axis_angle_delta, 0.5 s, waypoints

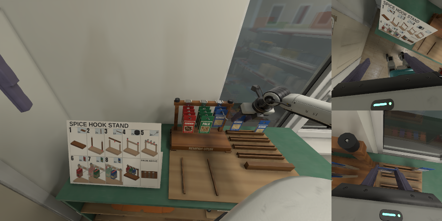R 384 -672 941, 42 -27 -87, -54 -84 0, 58. L 414 151 1279, 0 0 -100, 0 -100 0, 128. Base. Head -30 36. Camera 146 -44 1386, 70 -41 -59, -50 -87 0

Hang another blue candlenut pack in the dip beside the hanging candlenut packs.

right position: -6.8 13.2 6.5; rotation: 0.74 0.64 0.21 0.3; gripper: 5.4
left position: 0.0 0.0 0.0
base: 0.0 0.0 0.0
head: 0.1 0.0
